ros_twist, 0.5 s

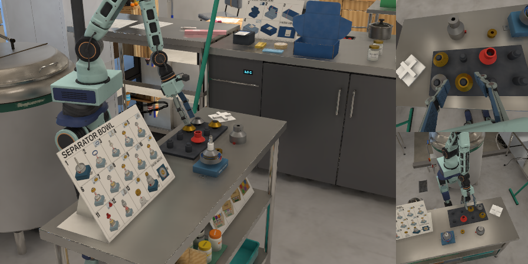R 462 4 81, 44 1 -90, 1 -100 0, 72. Base. Camera 965 -1818 864, -22 88 -41, 97 24 0

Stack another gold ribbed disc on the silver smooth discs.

twist: {linear: {x: -0.001, y: 0.001, z: -0.028}, angular: {x: -0.01, y: 0.00, z: 0.01}}
gripper: {position: 0.072}
cmd_vel: {linear: {x: 0.000, y: 0.000}, angular: {z: 0.000}}
